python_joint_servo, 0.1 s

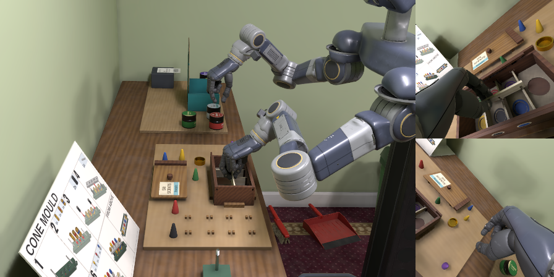R joints 61 72 -57 109 67 -92 20, 481 -250 218, 0 0 -100, 96 27 0, 6, tips 15 32 125, 16 61 125, 6 43 75, -10 40 66, -21 39 60. L joints 16 68 -93 108 26 -98 92, 450 8 70, 8 2 -100, -99 -9 -8, 0, tips 15 -39 124, 24 -52 126, 7 -54 125, -10 -42 56, -22 -41 51. Torso joints 510. Base. Camera 602 1225 755, -5 -91 -42, -100 4 4
right.servo_j([1.061, 1.250, -0.992, 1.909, 1.162, -1.605, 0.344])
right.gripper.move(0.006)
right.move_thumb(0.015, 0.032, 0.125)
right.move_index(0.016, 0.061, 0.125)
right.move_middle(0.006, 0.043, 0.075)
right.move_ring(-0.010, 0.040, 0.066)
right.move_little(-0.021, 0.039, 0.060)
left.servo_j([0.287, 1.186, -1.617, 1.882, 0.460, -1.709, 1.601])
left.gripper.move(0.000)
left.move_thumb(0.015, -0.039, 0.124)
left.move_index(0.024, -0.052, 0.126)
left.move_middle(0.007, -0.054, 0.125)
left.move_ring(-0.010, -0.042, 0.056)
left.move_little(-0.022, -0.041, 0.051)
torso.move(0.510)
base.move(0.000, 0.000, 0.000)

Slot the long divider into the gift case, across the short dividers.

right.servo_j([1.060, 1.253, -0.990, 1.908, 1.165, -1.607, 0.344])
right.move_index(0.016, 0.062, 0.125)
left.servo_j([0.288, 1.195, -1.633, 1.881, 0.465, -1.698, 1.616])
left.move_thumb(0.017, -0.050, 0.121)
left.move_index(0.022, -0.046, 0.123)
left.move_middle(0.006, -0.049, 0.122)
left.move_ring(-0.011, -0.042, 0.057)
left.move_little(-0.021, -0.041, 0.052)
torso.move(0.509)
